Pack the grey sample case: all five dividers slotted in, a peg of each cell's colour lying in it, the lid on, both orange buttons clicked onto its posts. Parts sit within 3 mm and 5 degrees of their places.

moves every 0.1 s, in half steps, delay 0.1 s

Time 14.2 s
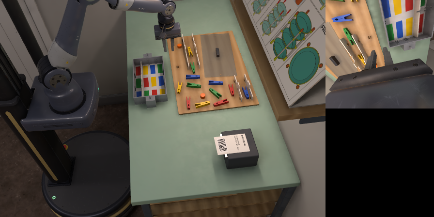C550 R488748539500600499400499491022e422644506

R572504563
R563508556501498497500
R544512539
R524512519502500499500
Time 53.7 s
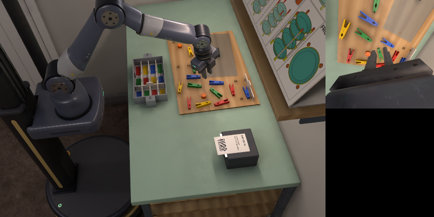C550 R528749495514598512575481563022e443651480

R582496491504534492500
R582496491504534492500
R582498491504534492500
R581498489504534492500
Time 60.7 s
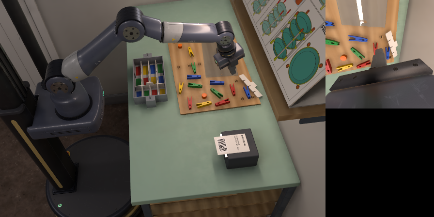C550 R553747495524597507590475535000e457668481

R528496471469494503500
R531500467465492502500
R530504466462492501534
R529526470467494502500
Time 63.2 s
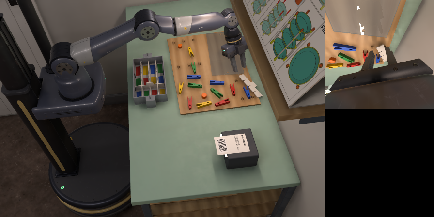C550 R563757509522593469587496548034e467693513

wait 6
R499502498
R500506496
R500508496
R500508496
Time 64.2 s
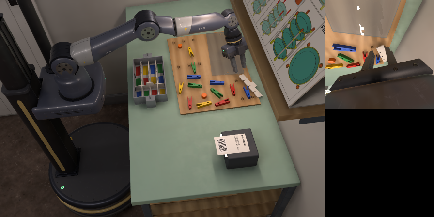C550 R563757508522593469587496548034e467694513

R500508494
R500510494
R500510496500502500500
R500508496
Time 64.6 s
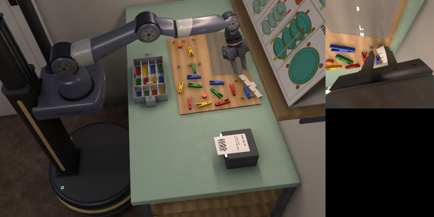C550 R563760507522593469587496548034e468695513

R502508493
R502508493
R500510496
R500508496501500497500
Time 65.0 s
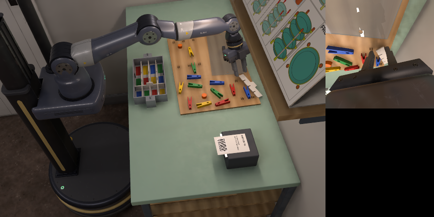C550 R564762506521593469588496548034e468698512

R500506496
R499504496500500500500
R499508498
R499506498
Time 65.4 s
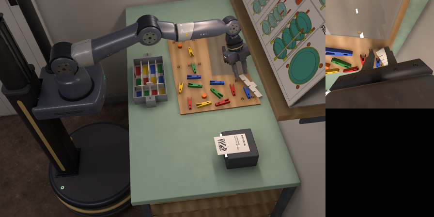C550 R565764506522593469588495548034e468699512

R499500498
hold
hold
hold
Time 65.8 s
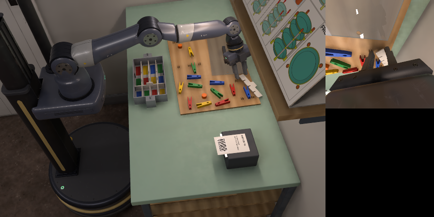C550 R565765506522593469588495548034e469700512

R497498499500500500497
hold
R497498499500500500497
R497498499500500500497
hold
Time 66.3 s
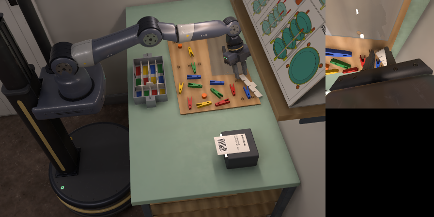C550 R565765506522593469588496548028e469700512

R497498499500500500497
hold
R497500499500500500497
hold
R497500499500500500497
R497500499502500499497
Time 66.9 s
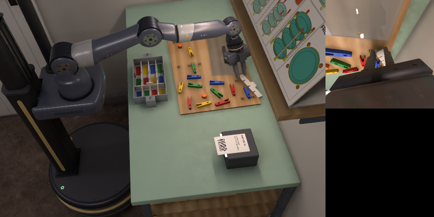C550 R565765506522592469588496548025e469700512

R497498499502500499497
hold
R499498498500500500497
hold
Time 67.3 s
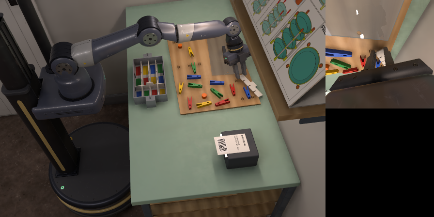C550 R565765506522593469588495548025e469699512

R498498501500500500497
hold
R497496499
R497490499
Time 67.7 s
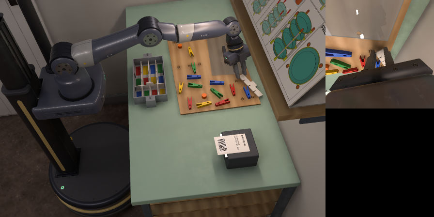C550 R565765506522593469588495548025e469700512

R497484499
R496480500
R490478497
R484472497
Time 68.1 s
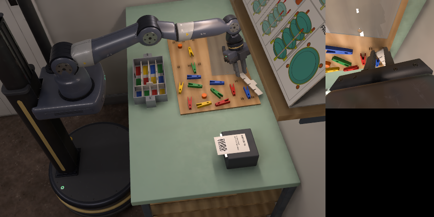C550 R564762506522593469588495548025e468698512

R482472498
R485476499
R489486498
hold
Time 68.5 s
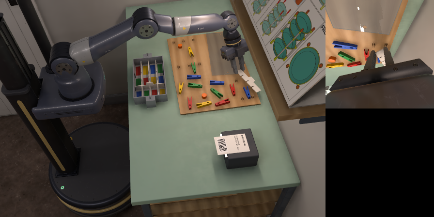C550 R561757506522593469588495548025e466689512

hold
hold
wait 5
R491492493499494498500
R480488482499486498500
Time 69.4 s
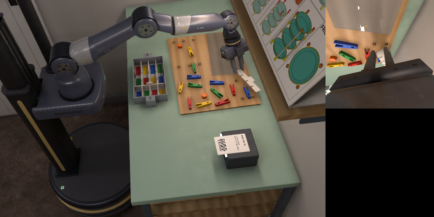C550 R561756505522593469588495548025e466688511

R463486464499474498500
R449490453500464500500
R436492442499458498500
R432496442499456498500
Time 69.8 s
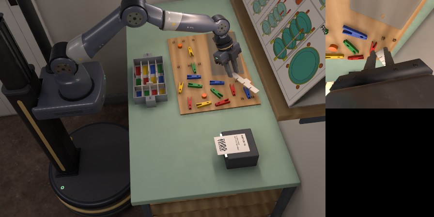C550 R553754497529592475575495566025e458671507

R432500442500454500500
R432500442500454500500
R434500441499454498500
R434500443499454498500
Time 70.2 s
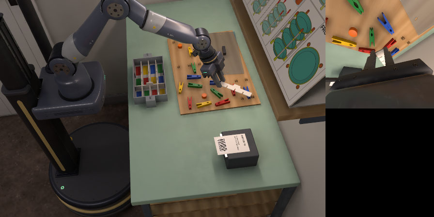C550 R538754485537592486548494588025e446655497

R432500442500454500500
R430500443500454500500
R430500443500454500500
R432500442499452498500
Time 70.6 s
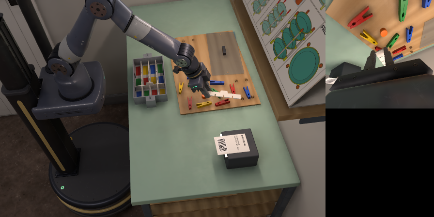C550 R523755473540591500515493599025e437647488

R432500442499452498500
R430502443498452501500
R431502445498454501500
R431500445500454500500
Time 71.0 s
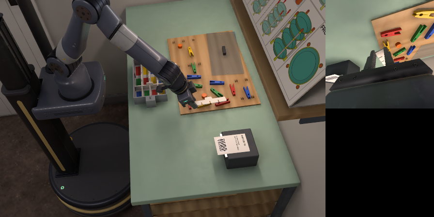C550 R509755460538591514480493598025e430644478

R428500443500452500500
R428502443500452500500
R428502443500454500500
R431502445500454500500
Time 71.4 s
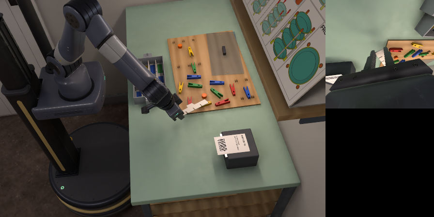C550 R493755448531591528447493584025e424644469

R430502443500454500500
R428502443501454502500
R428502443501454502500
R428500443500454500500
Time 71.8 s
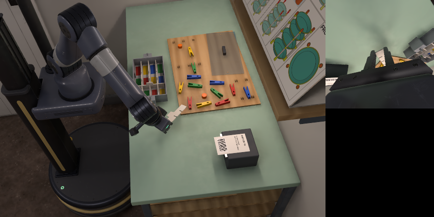C550 R477756435520591538421492561025e421647460

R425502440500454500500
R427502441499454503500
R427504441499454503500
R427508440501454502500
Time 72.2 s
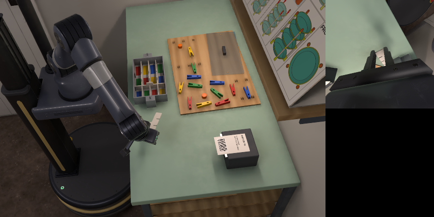C550 R462756422505590542405491530025e418650451

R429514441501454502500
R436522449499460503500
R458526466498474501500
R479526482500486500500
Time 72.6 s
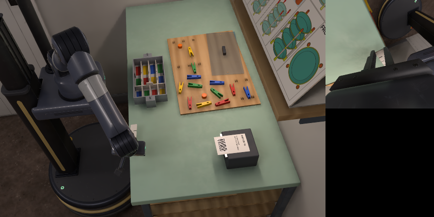C550 R447760410491590543400490500025e416655443

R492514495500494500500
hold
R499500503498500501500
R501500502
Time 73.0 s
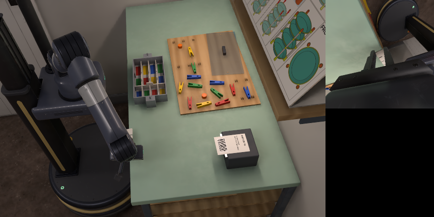C550 R445763409490590542401491496025e416658441

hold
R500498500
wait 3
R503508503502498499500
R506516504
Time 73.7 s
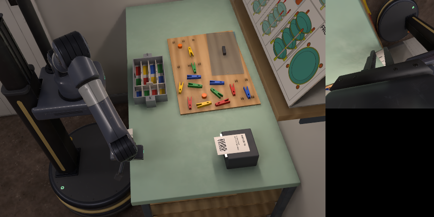C550 R446763409489590542401490496025e416658441

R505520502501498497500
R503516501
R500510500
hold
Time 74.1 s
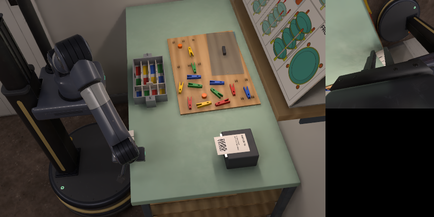C550 R447766409490590543401492494025e418660440

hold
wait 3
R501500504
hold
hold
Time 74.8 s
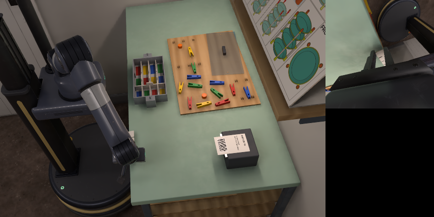C550 R447767409490590543401492494025e418660439

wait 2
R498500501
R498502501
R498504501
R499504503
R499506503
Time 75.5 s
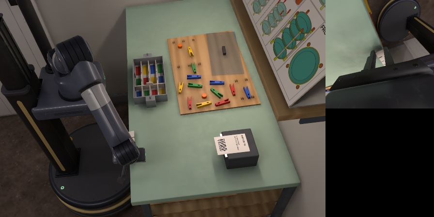C550 R447768409490590543401492494025e418661439

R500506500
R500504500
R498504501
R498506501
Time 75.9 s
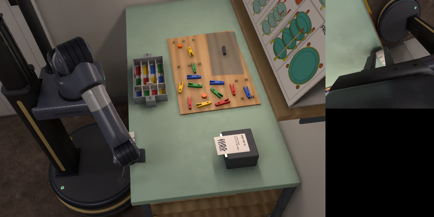C550 R447769409490590543401492494025e418661439

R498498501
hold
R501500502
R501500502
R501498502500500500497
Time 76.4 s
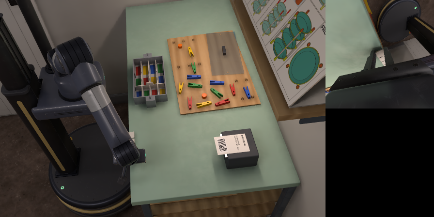C550 R447769409490590543401492494025e418662439

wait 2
R498500501498500501500
R498498501499500503510
hold
R500500500500498500500
